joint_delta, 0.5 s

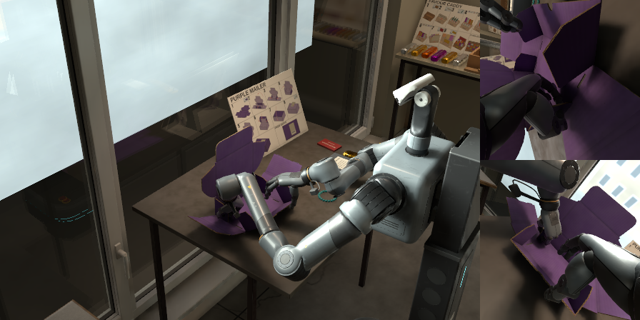R joints 46 24 -71 123 0 -92 74, 464 97 94, 27 6 -96, 93 25 28, 77, tips 17 0 124, 28 93 125, 6 94 124, -17 93 121. L joints 27 42 -21 101 63 -74 -77, 628 214 21, 53 14 -84, 10 97 23, 0, tips 18 -33 107, 24 -50 107, 6 -45 63, -14 -43 56. Torso joints 577. Camera -403 1477 1263, 51 -68 -53, -80 -60 0

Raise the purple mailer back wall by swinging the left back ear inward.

R502461466482448429562500t500501500i500500500m500500500r500500500 L500496492487500502493500t502483493i499514490m500500500r500500500
